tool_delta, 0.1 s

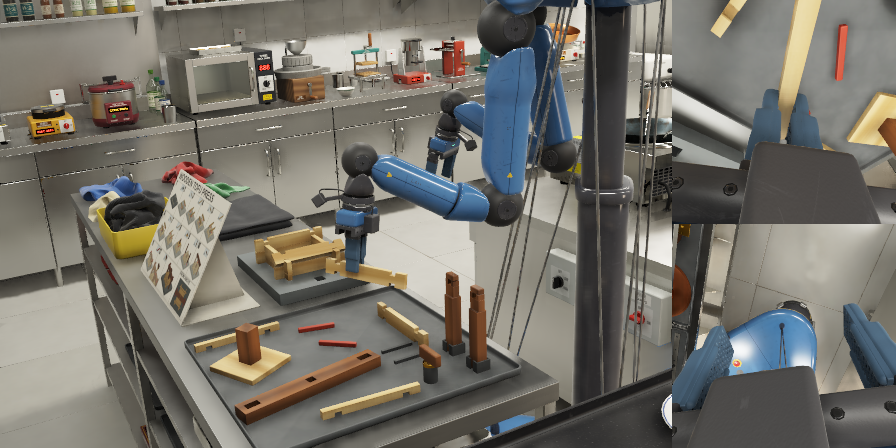R 255 558 2090, -21 97 15, 59 0 80, 94. L -1 572 1469, -11 99 -8, -52 -13 -85, 11. Base. Camera 719, -2 31 95, 100 7 0

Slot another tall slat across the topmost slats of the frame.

R500500500 L452454500501499511489 B500500500
